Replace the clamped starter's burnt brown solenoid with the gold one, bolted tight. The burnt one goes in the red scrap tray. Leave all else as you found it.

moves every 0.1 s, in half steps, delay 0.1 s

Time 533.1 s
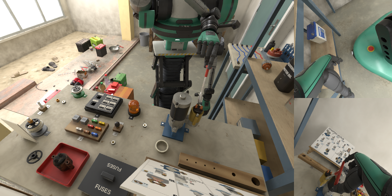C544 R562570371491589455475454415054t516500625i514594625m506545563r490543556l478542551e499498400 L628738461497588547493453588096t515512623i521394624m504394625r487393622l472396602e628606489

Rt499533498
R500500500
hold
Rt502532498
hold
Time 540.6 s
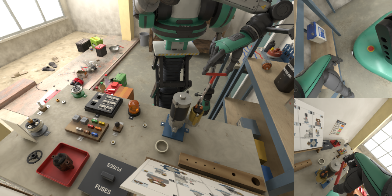C544 R563567354484598492403482482054t515500625i515594625m506545563r490543556l478542551e522510399 L628738461497588547493453588096t515512623i521394624m504394625r487393622l472396602e628606490

hold
hold
R494498499500500497500
R483498498503500490500
R475498497504500485500
R472500496502500483500
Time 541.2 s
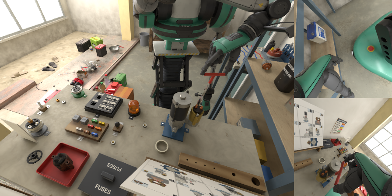C544 R561567354490599494402489482054t515500625i515594625m506545563r490543556l478542551e515508398 L628738461497588547493453588096t515512623i521394624m504394625r487393622l472396602e628606489

R475500497504500485500
R480502497503500488500
R489502498
R497502500
R500502500500500500500
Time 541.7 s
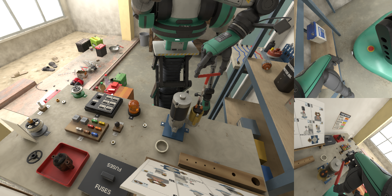C544 R557567353500600495402499482054t515500625i515594625m506545563r490543556l478542551e507507396 L628738461497588547493453588096t515512623i521394624m504394625r487393622l472396602e628606489

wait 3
R500500500t500517501i501485501
Rt500501500i500500501
Rt500499500i500501500
Rt500498500i500501500
Rt500498500i500501500
Rt500498500i500502500
Rt500493499i500507499m500499504r500500503l501499503
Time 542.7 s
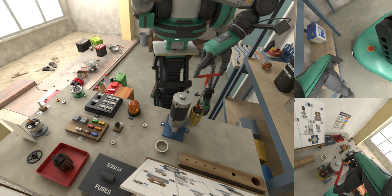C544 R557568353500600495402499482059t515497624i515597625m506545563r490543556l478542551e507507396 L628738461497588547493453588096t515512623i521394624m504394625r487393622l472396602e628606489

Rt500491498i500508498m500499506r500499504
Rm500500507r500498507l501498506
Ri501502499m500500506l500499504
Rm500500505r500500504l500500503
Rm500500504r500500502l500500502
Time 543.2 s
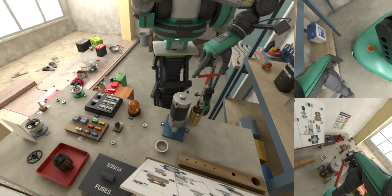C544 R557568353500600495402499482070t515488622i515602625m506544571r490541563l478540557e507507396 L628738461497588547493453588096t515512623i521394624m504394625r487393622l472396602e628606489

Rt500500501r500500502
hold
Rr500500502l501500501
hold
hold
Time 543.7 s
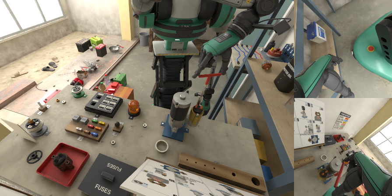C544 R557568353500600495402499482070t515488623i515601625m506544574r490541566l479540559e507507396 L628738461497588547493453588096t515512623i521394624m504394625r487393622l472396602e628606489

Rl500499501
hold
hold
hold
hold
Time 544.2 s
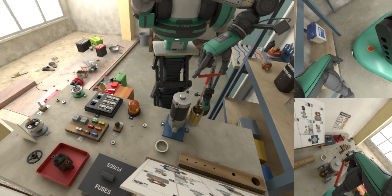C544 R557568353500600495402499482070t515488623i515601625m506544574r490541566l478539560e507507396 L628738461497588547493453588096t515512623i521394624m504394625r487393622l472396602e628606489

hold
hold
hold
hold
R505502486503500500500
R513504465507502500500e528534491
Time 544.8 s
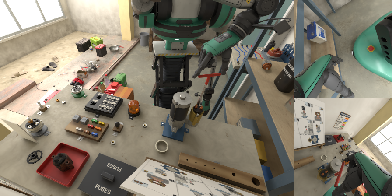C544 R557568353500600496402499482070t515488623i515601625m506544574r490541566l478539560e508508396 L628738461497588547493453588096t515512623i521394624m504394625r487393622l472396602e628606489

R528508464507502500500e540548490
R541510484e548540497
R537508525500494500500e520514500
R512506576500482500500
R506500594500472500500
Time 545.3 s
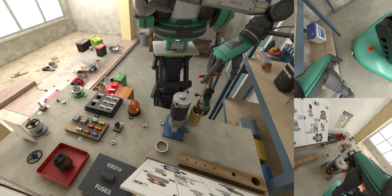C544 R565570352500600500402500479070t515488623i515601625m506544574r490541566l478539560e513514394 L628738461497588547493452588096t515512623i521394624m504394625r487393622l472396602e628606490

R526498581500470500500e484494499
R552500546500470500500i499505498
R563502507500470500500i499506498
R551502474501470502500i499506498
R521500451500470500500i500505498e508520494
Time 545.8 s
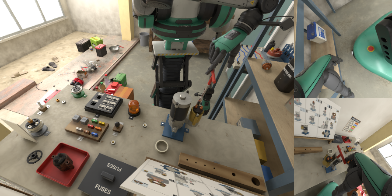C544 R575570364499600499412499453071t515488623i515605624m506544574r490541566l478539560e516514395 L628738461497588547493453588096t515512623i521394624m504394625r487393622l472396602e628606490

R483500448500470500500e469514486
R446500455500470497500e432488486
R426498481499470498500i501501500e406472491
R420498518499470498500
R436496551500470500500
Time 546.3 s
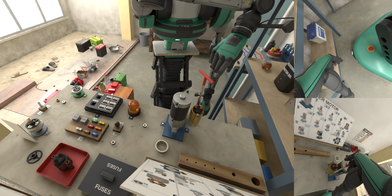C544 R565570355500600500428500430072t515488623i515606624m506544574r490541566l478539560e498512393 L628738461497588547493453588096t515512623i521394624m504394625r487393622l472396602e628605489

R463498573501472502500
R495500576500472503500
R528500564500470500500i499500500
R547500535500470500500
R556500501501470502500i499499500
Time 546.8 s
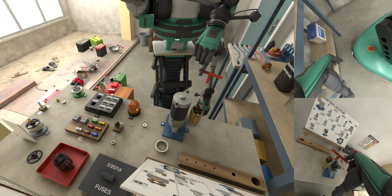C544 R562570372500600499450499413073t515488623i515608623m506544574r490541566l478539560e491510393 L628738461497588547493453588096t515512623i521394624m504394625r487393622l472396602e628605489

R541500469501470502500i500498501
R513500445500470500500
R477500437499470498500i501499501
R443498448499470498500
R423498475499470498500
